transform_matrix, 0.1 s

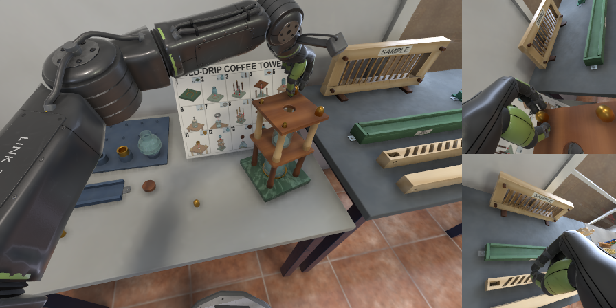R 522 -481 1094, -1 0 -100, 94 -35 -1, 0, tips 15 41 123, 18 52 125, 7 44 68, -10 41 61, -22 40 55. L 590 -155 1004, 8 -5 -100, -79 61 -9, 22, tips 15 -29 123, 24 -66 125, 6 -66 125, -10 -42 57, -22 -41 51. Base. Camera 101 -2 1304, 66 2 -75, 2 -100 0
right matrix: 0.346 0.938 -0.010 0.522 0.938 -0.346 -0.001 -0.481 -0.004 -0.009 -1.000 1.094; gripper: 0.000; thumb: 0.015 0.041 0.123; index: 0.018 0.052 0.125; middle: 0.007 0.044 0.068; ring: -0.010 0.041 0.061; little: -0.022 0.040 0.055
left matrix: -0.611 -0.788 0.077 0.590 -0.791 0.609 -0.052 -0.155 -0.006 -0.093 -0.996 1.004; gripper: 0.022; thumb: 0.015 -0.029 0.123; index: 0.024 -0.066 0.125; middle: 0.006 -0.066 0.125; ring: -0.010 -0.042 0.057; little: -0.022 -0.041 0.051
base: 0.000 0.000 0.000

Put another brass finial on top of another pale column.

right matrix: 0.346 0.938 -0.011 0.522 0.938 -0.346 -0.002 -0.482 -0.005 -0.009 -1.000 1.093; thumb: 0.015 0.044 0.122; index: 0.018 0.050 0.125; middle: 0.007 0.044 0.069; ring: -0.010 0.042 0.061; little: -0.021 0.040 0.055
left gripper: 0.028; thumb: 0.015 -0.025 0.124; index: 0.024 -0.068 0.125; middle: 0.006 -0.069 0.126; ring: -0.010 -0.041 0.062; little: -0.021 -0.039 0.056
